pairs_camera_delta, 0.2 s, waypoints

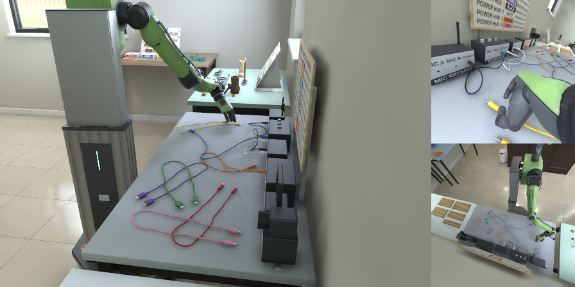R 99 -118 1829, 38 82 42, 20 37 -91, 10, tips 17 29 107, 18 65 107, 7 43 74, -10 40 66. Base. Camera 663, 0 -91 -41

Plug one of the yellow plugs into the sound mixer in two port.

position x=+5 y=+5 z=+2 rotation rx=-0.1 ry=+0.0 rz=-0.1 grip=+1 thumb thumb_x=+0 thumb_y=+0 thumb_z=-1 index index_x=+0 index_y=+0 index_z=+0 middle middle_x=+0 middle_y=+0 middle_z=-1 ring ring_x=+0 ring_y=+0 ring_z=+0 | base forward=+0 left=+0 turn_left=+0.0
